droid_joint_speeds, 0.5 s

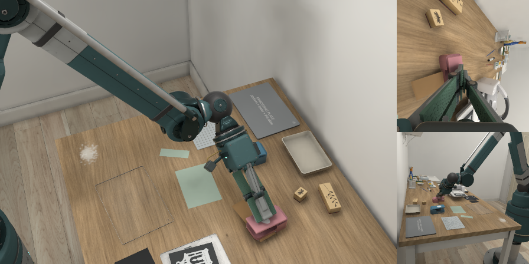R joints 0 31 145 -50 82 -1, 791 -233 831, 14 -76 -64, 1 -64 76, 0. Torso joints 20. Camera 405 -849 1952, 22 63 -75, 93 -36 -3

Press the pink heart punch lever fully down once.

[0.00, 0.06, 0.07, 0.00, 0.00, 0.00, 1.00, -0.001]
